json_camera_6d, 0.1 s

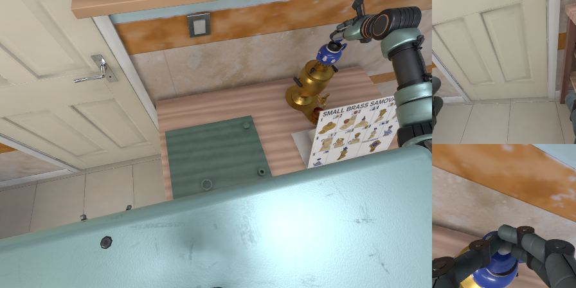R 449 -411 690, -1 -46 89, 84 -49 -24, 1, tips 0 -11 145, 12 2 144, -12 13 147. L -409 265 718, -40 -57 71, 91 -15 39, 126, tips 0 75 145, 12 -74 147, -12 -74 147. Base. Camera 867, 0 -41 -91
{"right": {"position": [0.449, -0.411, 0.690], "rotation": [-0.545, -0.743, -0.389, 0.838, -0.488, -0.242], "gripper": 0.001, "thumb": [0.000, -0.011, 0.145], "index": [0.012, 0.002, 0.144], "middle": [-0.012, 0.013, 0.147]}, "left": {"position": [-0.409, 0.265, 0.718], "rotation": [0.121, -0.805, -0.580, 0.908, -0.146, 0.392], "gripper": 0.126, "thumb": [0.000, 0.075, 0.145], "index": [0.012, -0.074, 0.147], "middle": [-0.012, -0.074, 0.147]}, "base": [0.000, 0.000, 0.000]}

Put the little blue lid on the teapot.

{"right": {"position": [0.466, -0.420, 0.693], "rotation": [-0.524, -0.763, -0.379, 0.851, -0.450, -0.269], "gripper": 0.000, "thumb": [0.000, -0.003, 0.142], "index": [0.012, 0.002, 0.144], "middle": [-0.012, 0.002, 0.143]}, "left": {"position": [-0.409, 0.264, 0.718], "rotation": [0.121, -0.805, -0.581, 0.908, -0.146, 0.392], "gripper": 0.126, "thumb": [0.000, 0.075, 0.145], "index": [0.012, -0.074, 0.147], "middle": [-0.012, -0.074, 0.147]}, "base": [0.000, 0.000, 0.000]}
